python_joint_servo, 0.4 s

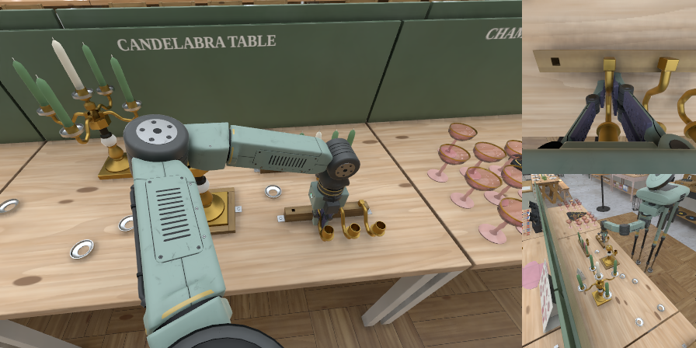R joints -8 101 101 114 87 75 -89, 546 -335 770, 4 -2 -100, -27 -96 1, 10. Torso joints 621. Base. Camera 232 -30 1353, 67 -26 -70, -36 -93 0
arm.servo_j([-0.148, 1.768, 1.767, 1.983, 1.512, 1.303, -1.545])
arm.gripper.move(0.010)
torso.move(0.621)
base.move(0.000, 0.000, 0.000)

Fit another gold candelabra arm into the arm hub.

arm.servo_j([-0.158, 1.794, 1.732, 1.989, 1.476, 1.324, -1.538])
arm.gripper.move(0.000)
